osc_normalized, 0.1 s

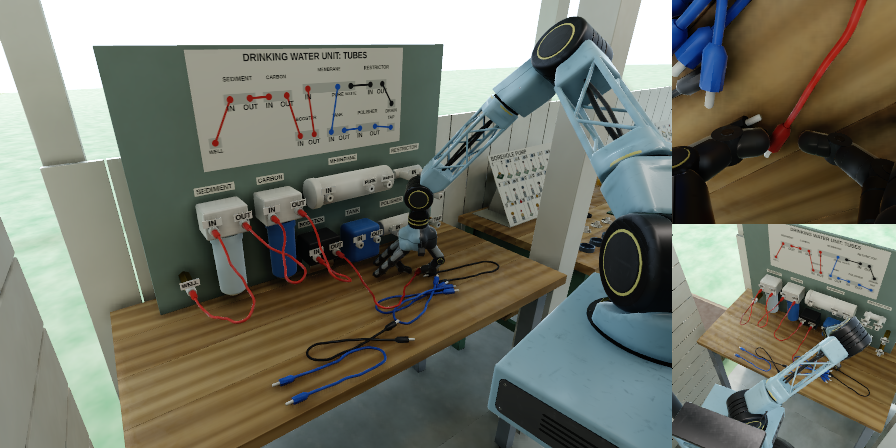R 660 -236 11, 6 -11 -99, 74 68 -3, 26, tips 0 -25 156, 30 125 157, 0 24 160, -30 125 157. Base. Camera 8 627 636, 71 -58 -39, -64 -76 -3

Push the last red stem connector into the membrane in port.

[-0.001, -0.002, 0.053, 0.000, 0.000, 0.000, 0.66, 0.000, 0.003, 0.011, 0.000, 0.000, 0.000, 0.000, 0.000, 0.000, 0.000, 0.000, 0.000, 0.000, 0.000, 0.000]
